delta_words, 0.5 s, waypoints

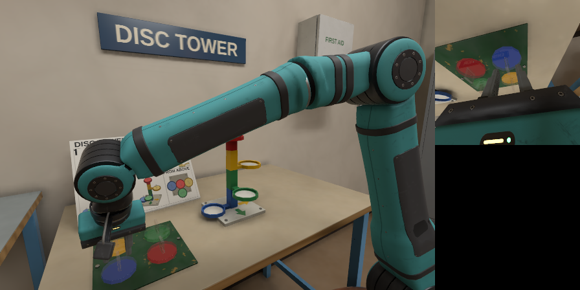R -226 307 403, -19 93 32, -86 0 -51, 33. Camera 369, 0 18 98, 100 2 0

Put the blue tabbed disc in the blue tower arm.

R left 4 down 20 away 8 tipaway 0 close 3
